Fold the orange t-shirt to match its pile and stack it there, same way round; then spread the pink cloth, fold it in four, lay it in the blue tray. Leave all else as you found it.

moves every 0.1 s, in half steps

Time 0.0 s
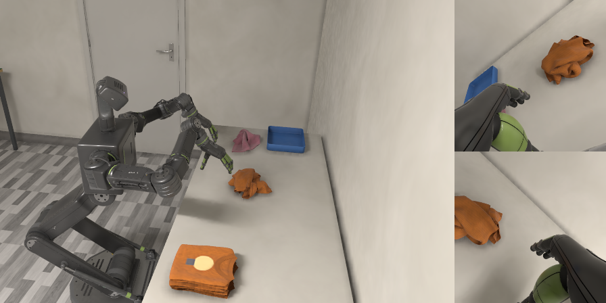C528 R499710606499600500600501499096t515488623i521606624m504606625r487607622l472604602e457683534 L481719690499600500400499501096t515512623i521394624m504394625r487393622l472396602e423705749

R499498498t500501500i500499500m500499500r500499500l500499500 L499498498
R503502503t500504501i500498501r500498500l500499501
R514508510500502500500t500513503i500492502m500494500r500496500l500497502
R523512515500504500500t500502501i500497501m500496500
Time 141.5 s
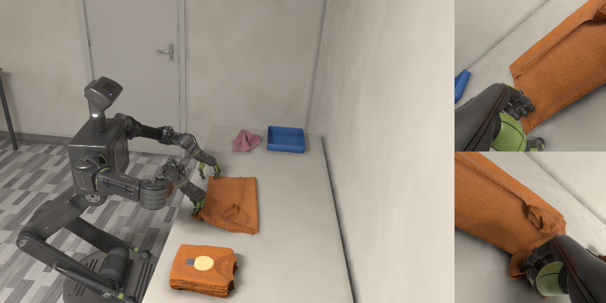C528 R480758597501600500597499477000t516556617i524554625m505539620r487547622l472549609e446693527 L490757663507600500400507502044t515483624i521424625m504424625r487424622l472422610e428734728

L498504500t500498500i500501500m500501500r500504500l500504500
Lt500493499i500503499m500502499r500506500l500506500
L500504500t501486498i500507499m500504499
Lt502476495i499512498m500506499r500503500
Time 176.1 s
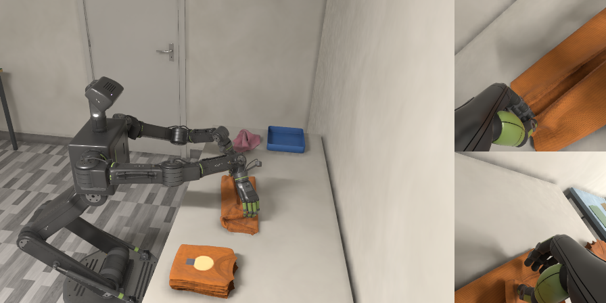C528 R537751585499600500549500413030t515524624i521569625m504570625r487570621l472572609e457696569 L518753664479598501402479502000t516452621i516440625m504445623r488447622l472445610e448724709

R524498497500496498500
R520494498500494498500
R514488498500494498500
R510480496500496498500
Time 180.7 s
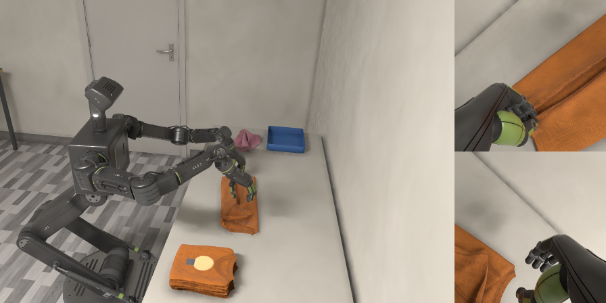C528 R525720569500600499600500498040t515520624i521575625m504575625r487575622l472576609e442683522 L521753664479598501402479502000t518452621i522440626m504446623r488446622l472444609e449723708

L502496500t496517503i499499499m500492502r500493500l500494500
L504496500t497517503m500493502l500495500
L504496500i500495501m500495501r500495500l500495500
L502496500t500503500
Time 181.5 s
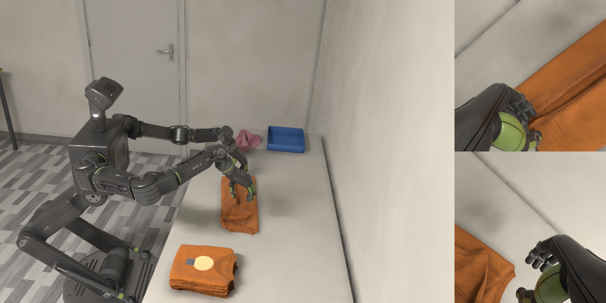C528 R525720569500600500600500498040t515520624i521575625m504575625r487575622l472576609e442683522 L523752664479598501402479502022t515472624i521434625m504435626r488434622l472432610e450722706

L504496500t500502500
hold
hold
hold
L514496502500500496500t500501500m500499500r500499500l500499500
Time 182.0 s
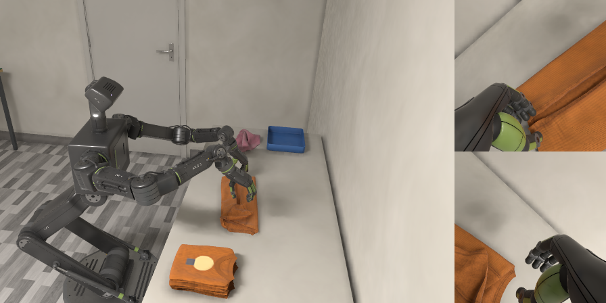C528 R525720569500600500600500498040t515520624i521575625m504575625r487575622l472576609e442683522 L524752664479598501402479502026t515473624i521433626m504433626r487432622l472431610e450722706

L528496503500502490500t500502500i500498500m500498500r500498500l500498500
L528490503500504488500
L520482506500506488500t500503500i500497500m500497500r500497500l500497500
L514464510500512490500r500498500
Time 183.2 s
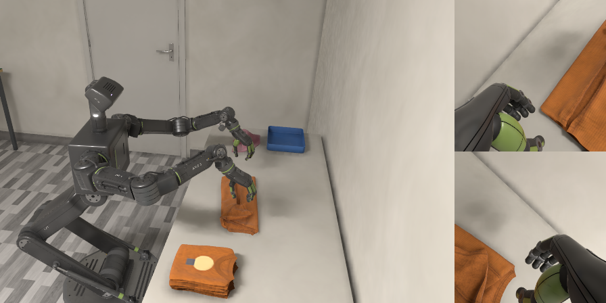C528 R525720569500600500600500498040t515520624i521575625m504575625r487575622l472576609e442683522 L530731674496600501409496541040t515480624i521426626m504425626r487425622l472423610e449713714

L473468539498528496500t500502500i500498500m500498500r500498500l500498500
L469474539500526498500r500499500
L469476539500524498500t500502500r500499500
L469480537498522498500r500499500
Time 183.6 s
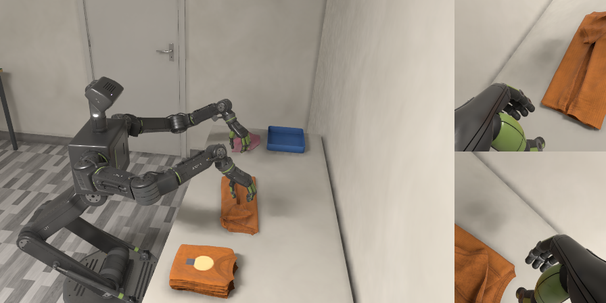C528 R525720569500600499600500498040t515520624i521575625m504575625r487575622l472576609e442683522 L524725683499600501419499559044t515482624i521424626m504423626r487423622l472421610e445712721

L473484533498518498500t500501500
L482490518
L492496504500504500500
hold
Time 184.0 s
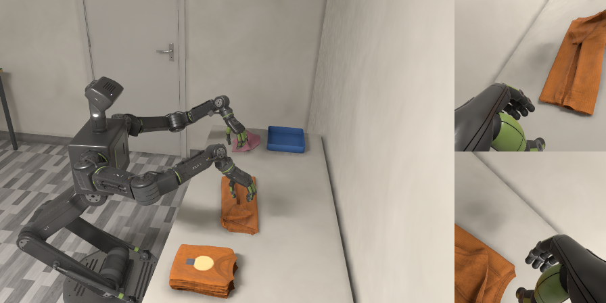C528 R525720570500600499600500498040t515520624i521575625m504575625r487575622l472576609e442683522 L520723687500600500425500566045t515483624i521424626m504423626r487423622l472421610e442712724

hold
hold
hold
R494500506502490500500t500504500i500499500m500499500r500498500l500499500
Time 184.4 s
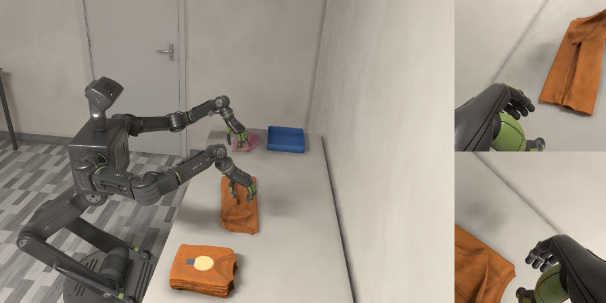C528 R525720570499600499600500498040t515520624i521575625m504575625r487575622l472576609e442683522 L520723687500600500425500566045t515483624i521424626m504423626r487423622l472421610e442712724

R490504512502480500500t501508499i499496500m500498500r500497500l500497500
R490508514500476500500t500503500i500499500m500499500r500497500
R490510516500474500500t500508498i500495499m500497499r500496500l501496500
R488512518500470498500t500501500i500499500m500499500
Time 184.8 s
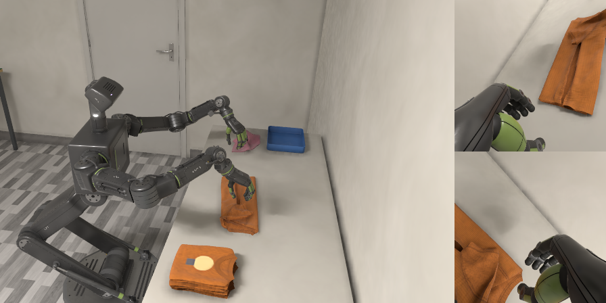C528 R524723573499600500598501518029t515527623i521571625m504572625r487570622l472572609e441686521 L520723687500600500425500566045t515483624i521424626m504423626r487423622l472421610e442712724

R488514518500468498500t500506499i500496500m500498500r500496500l500496500
R488516518500466500500t500499501m500496500
R486518518500466500500t500501501i500496500r500496500l500496500
R486520518500464500500i500496500m500496500
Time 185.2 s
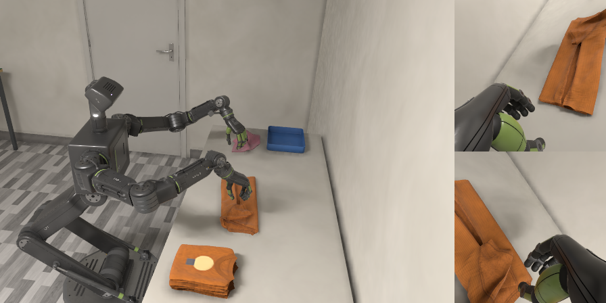C528 R521727578500600500590500543024t515528624i521567625m504568625r487566622l472568609e441689520 L520723687500600500425500566045t515483624i521424626m504423626r487423622l472421610e442712724

R486522518500464500500t500503500i500496500m500496500r500495500l500496500
R488524518502464500500t500503500i500496500m500496500r500497500l500497500
R488524518502462500500t500504500i500496500m500496500r500495500l500495500e506516506
R486526516500462500500t500504500i500496500m500496500r500497500
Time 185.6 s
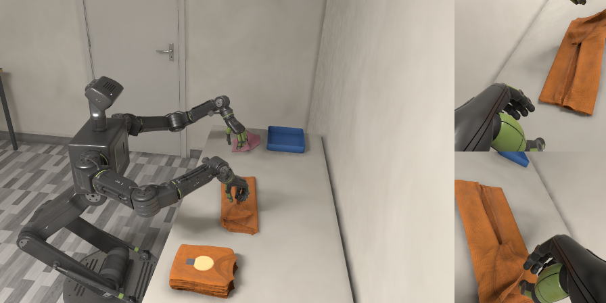C528 R519732582500600500575500567015t515532624i521562625m504563625r487561622l472563609e441694520 L520723687500600500425500566045t515483624i521424626m504423626r487423622l472421610e442712724

R486526516500464498500t500504500i500496500m500496500r500496500l500496500
R486528516500464498500t500503500i500496500m500496500
R486526516500464500500t500504500i500495500m500496500r500496500l500497500 L498496500
R488528516500466500500i500497500m500496500
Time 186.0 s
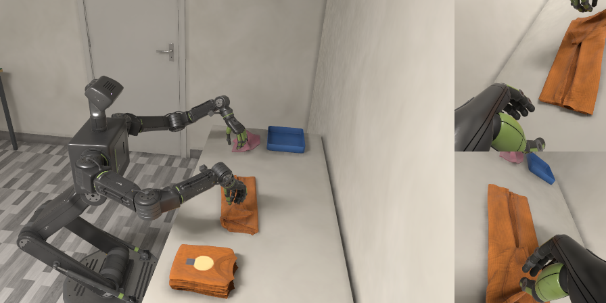C528 R516739586500600500554500584006t516537624i521557625m504558625r487557622l472559609e443699522 L520723687500600500425500566045t515483624i521424626m504423626r487423622l472421610e442711725

R488530512500468500500t500504499i500498499m500499500r500495500l500495500
R490532508500472500500t500510497i500495498m500498499r500496500l500495500
R492536502500478500500t499504500i500496500m500496500r500496500l500495500
R494542496500488500500i500498501r500497500
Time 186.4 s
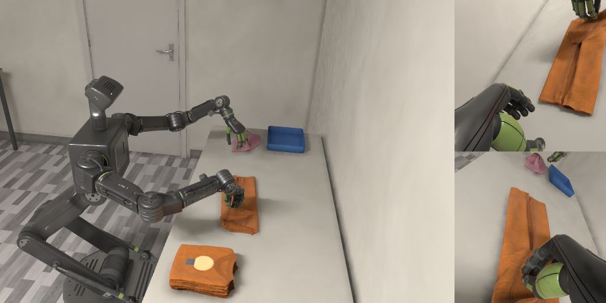C528 R515746587500600501538499593000t515542623i521554625m504556625r487553622l472554609e444704525 L520723687500600500425500566045t515483624i521424626m504423626r487423622l472421610e442711725

R494544490t500501501i500497501m500496501
R496526492t500501500i500499500m500501500
R496506496t501510497i499494498m500498499
R498498500t502517493i499490496m500496498r500496500l501496500
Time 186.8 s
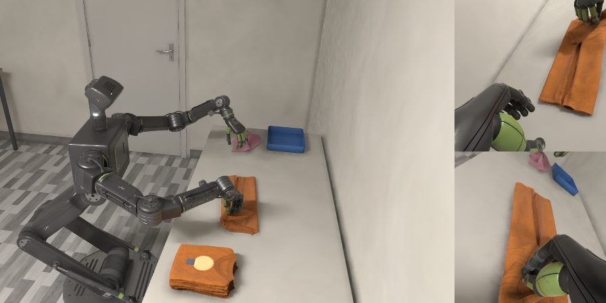C528 R514752586500600501536499593000t514543624i521552626m504553625r487551622l472553609e444707524 L520723687500600500425500566045t515483624i521424626m504423626r487423622l472421610e442711725

Rt503520492i499488496m500494498
R498498498t503518492i499488495
R498498492
R498500486t503517493
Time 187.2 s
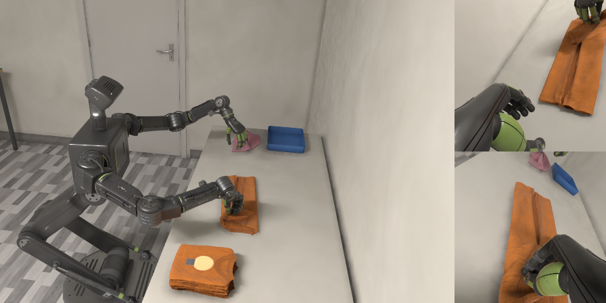C528 R514752585500600501536500593000t514546623i521552626m504551625r487547622l473549609e443707524 L520723687500600500425500566045t515483624i521424626m504423626r487423622l472421610e442711725

R500500480
R499500478e496496492
R497500476e496494490
R497500476
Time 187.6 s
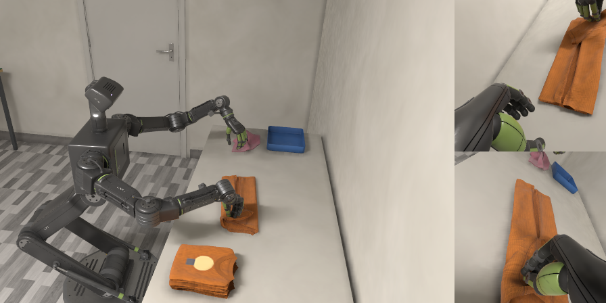C528 R514753580500600501536499593000t514546623i521553626m504551625r487547622l473549609e442707522 L520723687500600500425500566045t515483624i521424626m504423626r487423622l472421610e442712724

R499500474
R499502472
R497502472
R497500472
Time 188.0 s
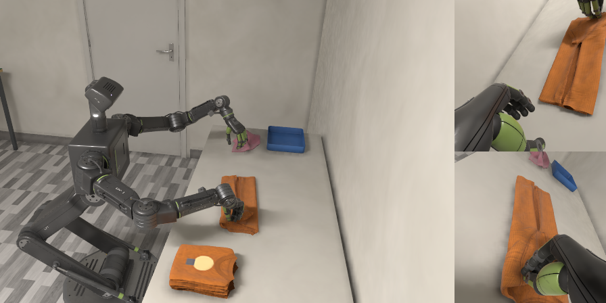C528 R514754574500600501536499593000t514546623i521553626m504551625r487547622l473549609e441707520 L520723687500600500425500566045t515483624i521424626m504423626r487423622l472421610e442712724

R497500470
R497500470
R497500472
R497498476
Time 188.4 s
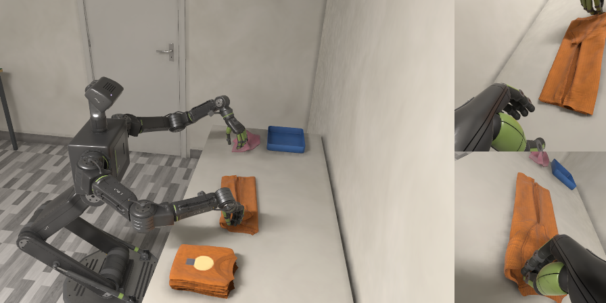C528 R514754568500600501536499593000t514546623i521553626m504551625r487547622l473549609e439708517 L520723687500600500425500566045t515483624i521424626m504423626r487423622l472421610e442712724

R498494480
R498488484
R498482488
R498478490
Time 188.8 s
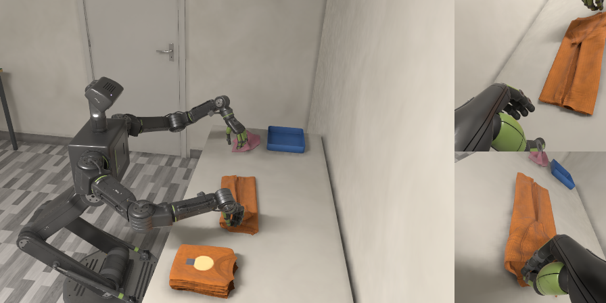C528 R514752565500600501536499593000t514546623i521553626m504551625r487547622l473549609e438707516 L520723687500600500425500566045t515483624i521424626m504423626r487423622l472421610e442712724

R498476490t502509497i499492497m501498499r500504500l500504500
R498476492t501500499i500497499m501500500
R498484496t501500499
hold
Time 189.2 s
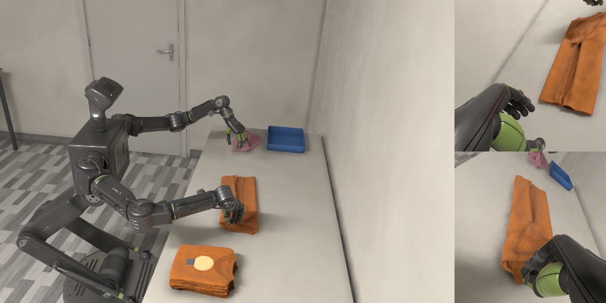C528 R514748563500600501536499593000t514543623i522552626m505552625r487551622l473553609e438705516 L520723687500600500425500566045t515483624i521424626m504423626r487423622l472421610e442712724

Rm499500500
hold
R498494502i500498499 L494498498
R492470512500498500500t501500500i500500499m500501500r500502500l500502500 L480498496500508500500
R487442526498496500500t500495500i500504500m500505500r500506500l500505500e506468504 L464498495500520500500
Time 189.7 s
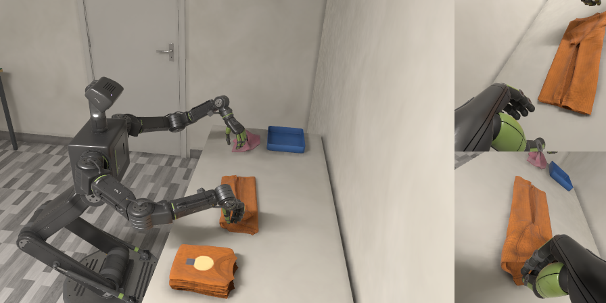C528 R514747564500600501536500593000t514543623i522552626m504552625r487551622l473553609e438704516 L519723687500600500426500567045t515483624i521424626m504423626r487423622l472421610e442712725

R483426538498496498500t500488500i501512501m500508500r500508499l500507500 L454498493500526500500
R481426548500496498500t500491501i500507501r500507500 L448498491500528500500
R481444558500496500500t500488501i499510500m500510501r500509500l500508500 L446498491500530500500
R484464566500496502500t500494500i499504499m500507500r500507501l500507500 L446500489500532502500
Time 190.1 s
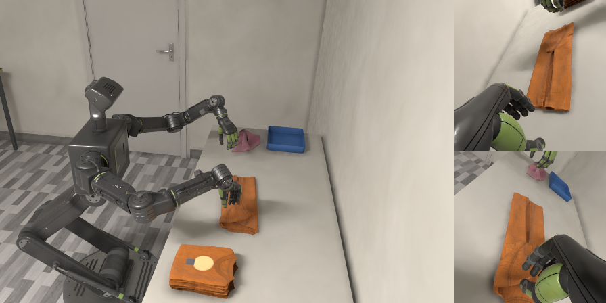C528 R510731575501600500533500594014t514532624i522562626m504561625r487561621l473561609e440697518 L508723685500600500443500582045t515483624i521424626m504423626r487423622l472421610e438715729

R486476576500496500500t501492500i499507499m500508500r500509500l500508500 L446500489500530502500
R488480584500496500500t501496500i500504500r500505500l500507500 L444502489500528500500
R486484592500496500500t501494500i500506500m500506500r500507500l500508500e527484541 L446502489500528500500e480506516
R486488596500496500500t500495500i500505500m500505500r500506500l500507500e527482545 L448502489500528500500
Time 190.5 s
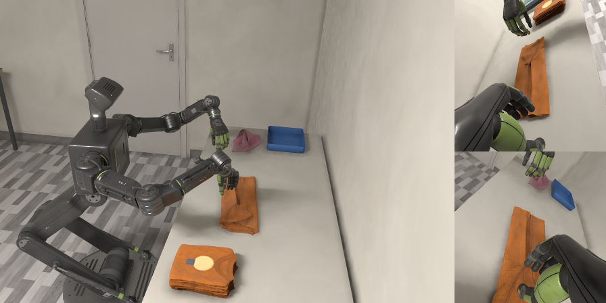C528 R508728590500600500530500595028t515525624i521569625m504569625r487569622l473570609e445695525 L498724683500600501460500592045t515483624i521424626m504423626r487423622l472421610e434717732

R490490596t500494500i500505500m500506500r500506500l500506500 L454504489500526502500
R492492596502498500500t500495500i500505500m500505500r500505500l500505500 L458506491500524502500
R494496588500498500500t500496500i500504500l500504500 L464506491500520502500
R494496576500498498500r500502500 L470500493498516500500
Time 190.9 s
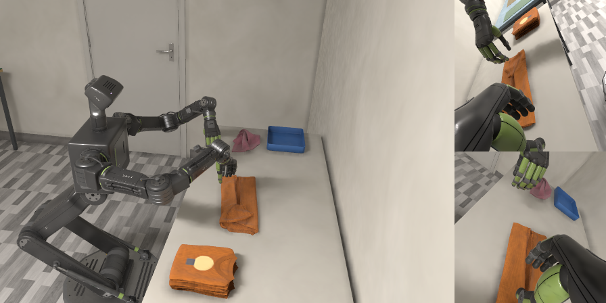C528 R506726612499600500528501596041t515519624i521575625m503575625r487576622l473578610e451693538 L488725681500600501478499598045t515483624i521424626m504423626r487423622l472421610e431717734

R495498544 L480500494498510500500
R496498512 L492500496500504500500
hold
hold
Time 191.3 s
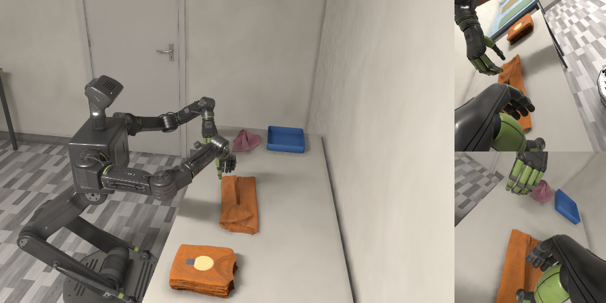C528 R506726620500600499528501596044t515517624i521577625m503576625r487577622l473579610e453692542 L485726680500600500485500599045t515483624i521424626m504423626r487423622l472421610e430718734

hold
R498498500
L498496500 B503500500
B513501500
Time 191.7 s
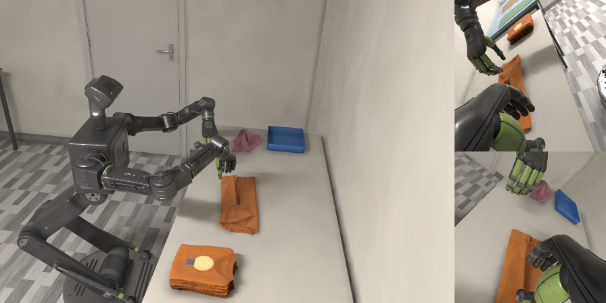C528 R506726620500600499528500596044t515517624i521577625m503576625r487577622l473579610e453692542 L485725681500600500485500599045t515483624i521424626m504423626r487423622l472421610e431718734

B527502500
B539502500
B546502500
B547502501
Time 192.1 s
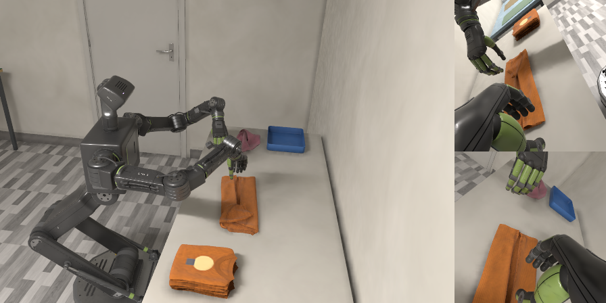C528 R522726621500600499528500596044t515517624i521577625m503576625r487577622l473579610e469693542 L501726681500600500484500599045t515483624i521424626m504423626r487423622l472421610e446718735

B542502501
B533502500
B520501500
hold
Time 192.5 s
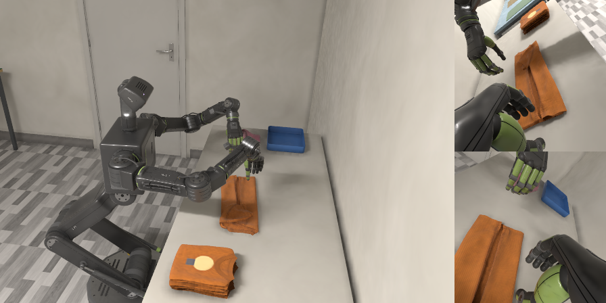C528 R537726621500600499528501596044t515517624i521577625m503576625r487577622l473579610e484692542 L516726681499600500484500599045t515483624i521424626m504423626r487423622l472421610e461718736

hold
hold
hold
hold
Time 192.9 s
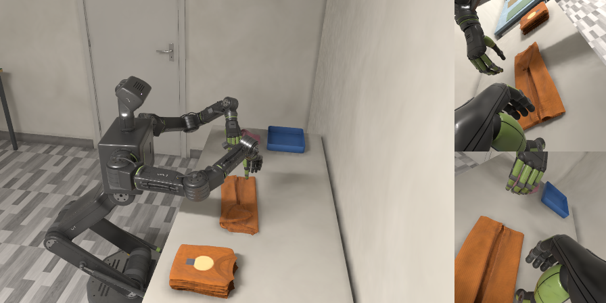C528 R536725621501600499528500596044t515517624i521577625m503576625r487577622l473579610e483692542 L514725682500600500484500599045t515483624i521424626m504423626r487423622l472421610e460718735

hold
hold
hold
hold
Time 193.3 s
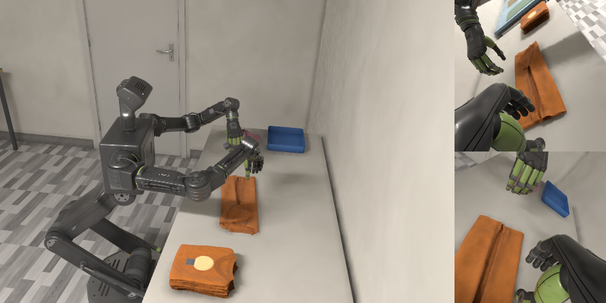C528 R536726621500600499528501596044t515517624i521577625m503576625r487577622l473579610e483692543 L515725681500600500484500599045t515483624i521424626m504423626r487423622l472421610e461718735

hold
R500500520500498500500 L498502494500502500500
R501500544500496500500 L494506488498502500500
R499504558500496500500 L492510486498502500500
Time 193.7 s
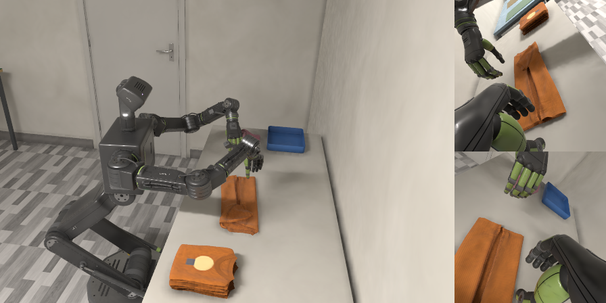C528 R537726624500600499527501596044t515517624i521577625m503576625r487577622l473579610e485692547 L515726681500600500485500599045t515483624i521424626m504423626r487423622l472421610e461718735

R499506560500494500500 L492514486498504498500
R499510562500494500500 L494518482496504498500
R501514562502494498500 L494520482496504500500
R501518564502494498500 L492522482498506500500
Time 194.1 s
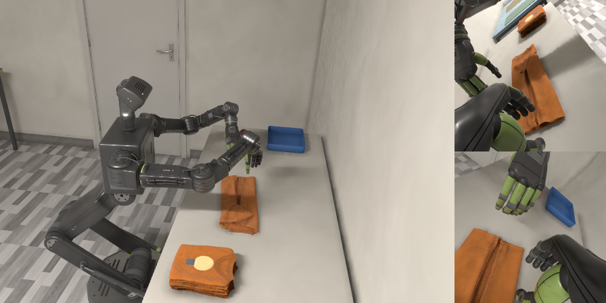C528 R537728638500600499522501597044t515517624i521577625m503576625r487577622l473579610e487694559 L514730678500600497488503599045t515483624i521424626m504423626r487423622l472421610e460721735

R501522562500494500500e503502566 L492526482498506500500
R499526560500492500500 L492528482496504500500
R499528556502492500500l500499500e497504564 L494530484496504498500
R497530554500494500500e495496564 L494532484496504498500
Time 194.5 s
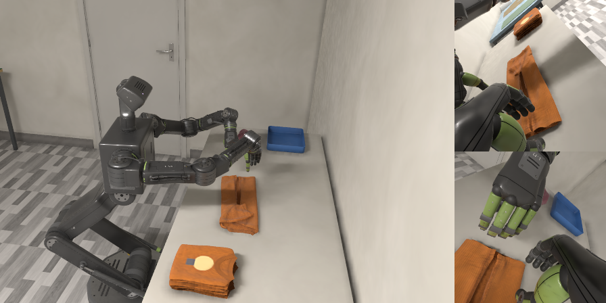C528 R538735654499600500516500599044t515517624i521577625m503576625r487577622l473579610e487695574 L512737674500600494492506600045t515483624i521424626m504423626r487423622l472421610e458725734

R499532550500494498500e493502564 L494532484496504500500
R499538548498494498500 L496534484494502498500
R499548542496496500500 L496538486494500498500
R497550530496496500500 L496538490494500500500
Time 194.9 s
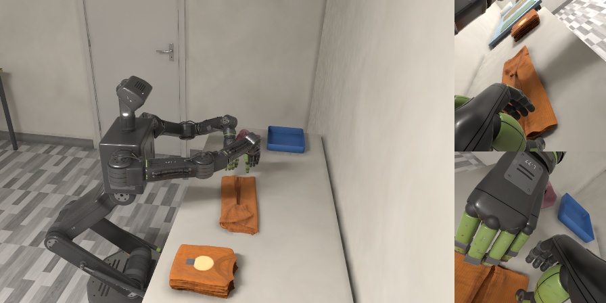C528 R538744665499600498512502599044t515517624i521577625m503576625r487577622l473579610e485697588 L512745671501600490494510599045t515483624i521424626m504423626r487423622l472421610e455729734

R496550516 L496538492496500500500
R498546504 L498540494
R498540498 L498538496
R498522498 L498522498
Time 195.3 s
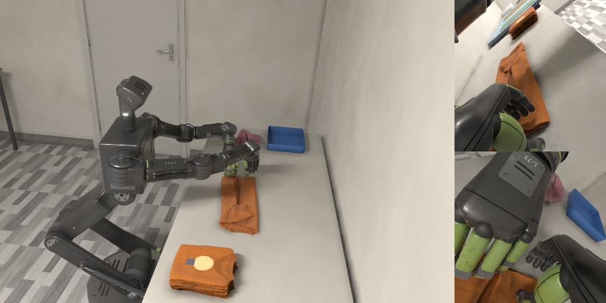C528 R538755667499600497511503599044t515517624i521577625m503576625r487577622l473579610e483702593 L511755670501599488494512599045t515483624i521424626m504423626r487423622l472421610e452733734

L498506498
hold
hold
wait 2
L500496498
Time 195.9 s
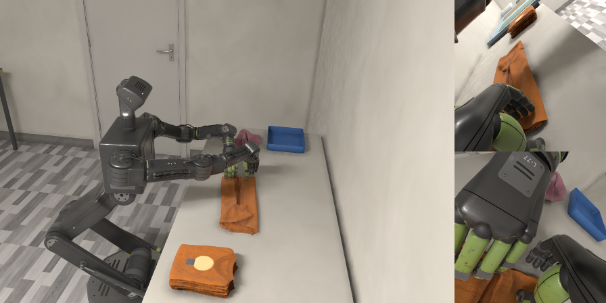C528 R538756667500600497511503599044t515517624i521577625m503576625r487577622l473579610e483703594 L511756669501599488494512599045t515483624i521424626m504423626r487423622l472421610e452734734

R496496496
hold
R498498496
hold
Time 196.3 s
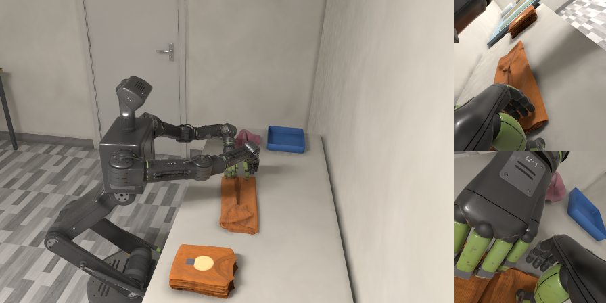C528 R538756667500600497511503599044t515517624i521577625m503576625r487577622l473579610e483703593 L512755669501599488494512599045t515483624i521424626m504423626r487423622l472421610e452734734

hold
L498498498
R496500498 L498502496
R496504498 L498504496
R498504496 L498504498
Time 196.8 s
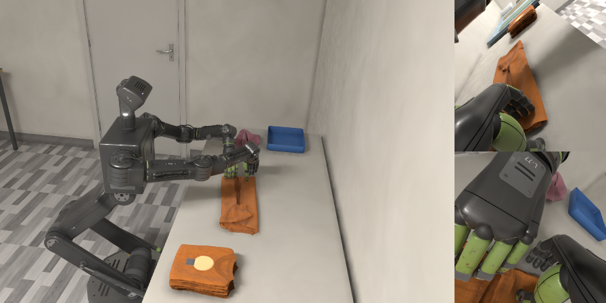C528 R538757667500600497511503599044t515517624i521577625m503576625r487577622l473579610e483703593 L512756669501599488494512599045t515483624i521424626m504423626r487423622l472421610e452734734

R498504496 L498504498
R498504498 L498504498
R498504498 L498506498
R496504498 Lt500499500
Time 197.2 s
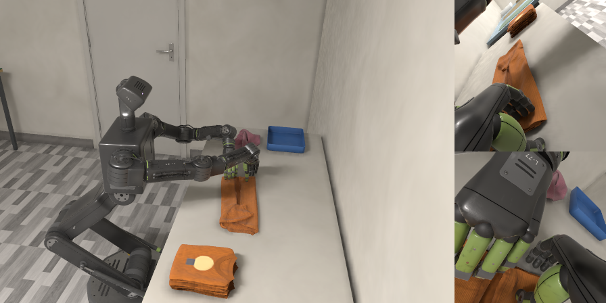C528 R538758667500600497511503599044t515517624i521577625m503576625r487577622l473579610e483704594 L511757669501599489494511599045t515483624i521424626m504423626r487423622l472421610e452734734

R498504498
R498506496 L500506498498500500500
Rt500500501
hold
Rt501502500i500498500m501499500r500494500l500495500 L498506496t500497500i500503499m500502499r500507500l500507500
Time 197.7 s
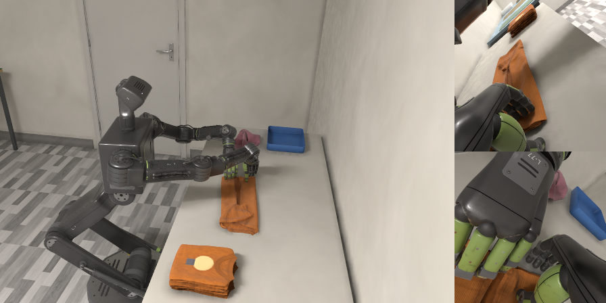C528 R537758667500600497511503599044t514518624i521577625m503576625r487577622l473579610e483704594 L512757669501599488493512599045t515483624i521424626m504423626r487423622l472421610e452734733

R500504496t501510499i500494500m501497500l500494500 L498504496t500491499i500506499m500503499
R500504494t501503500i500496500r500497500l500498500 L498504494t501485498i500508499m500505499
R498504494t501507500i500497500r500497500l500498500 Lt502479496i500510499m500506499r500503500
Rt500502500i500498500m500497500r500499500l500499500 L498502494t501486497i500508499m500506499r500503500l500503500
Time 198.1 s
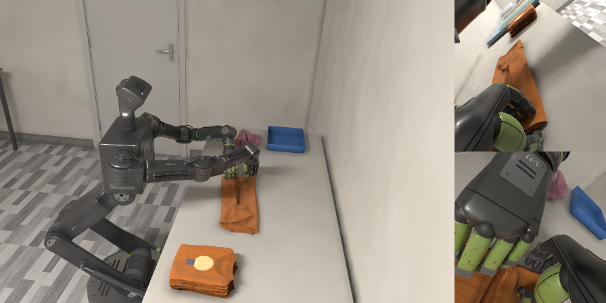C528 R538758666500600496511504599036t515522624i521572625m504573625r487572622l473574610e483704593 L512758669501599488493512599024t516469622i521432625m504428624r487430622l472428610e452735733

R498504494t501506499i500495499m500498500r500496500l500495500 Lt500489497i500508498m500506499r500505500l500505500
Rt501515497i500491498m500496499r500496500 L498500496i500506499m500506500r500506500l500506500
R496504494t502522494i499488497m500494498r500496500l500496500 L500502496t500500501i500503500m500504500r500505500
Rr500497500l500497500 L500504496t500501501i500502500m500503500r500504500l500504500
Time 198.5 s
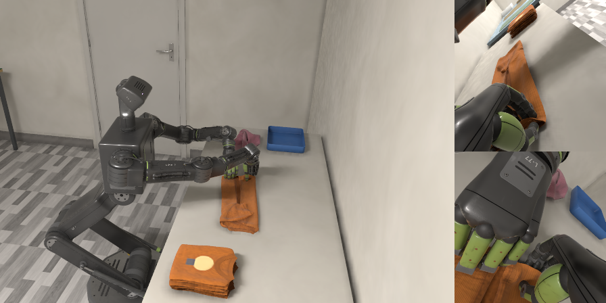C528 R538758666500600496511504599022t515530623i521565624m504570624r487568622l472570610e484704592 L512758668501599488494512599007t516459620i521440623m504435624r487435622l472434610e452735733

R498502494t501513496i500493498m500495499r500496500l500496500 L498506496t500503502i500500501r500503500l500504500
Ri500495499m500496500r500496500l500496500 L498506496t500501501i500500501m500502501r500503500
R498502494i500494499m500496500r500496500 L498504496t500502501l501502500
Rt501506498i500493499m500496500r500497500l500497500 Lt500496499i500502500m500503500r500502500l501502500
